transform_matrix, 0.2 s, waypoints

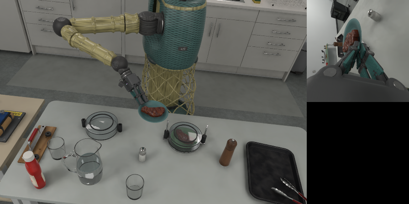R 629 -316 218, 68 47 -56, -47 -32 -83, 5. Base. Camera 1621 -478 1071, -74 17 -65, 16 99 7
matrix: 0.563 -0.465 0.683 0.629 -0.826 -0.317 0.466 -0.316 0.000 -0.827 -0.563 0.218; gripper: 0.005
base: 0.000 0.000 0.000

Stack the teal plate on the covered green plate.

matrix: 0.571 -0.453 0.684 0.639 -0.821 -0.318 0.475 -0.274 0.003 -0.833 -0.554 0.254; gripper: 0.000
base: 0.000 0.000 -0.001
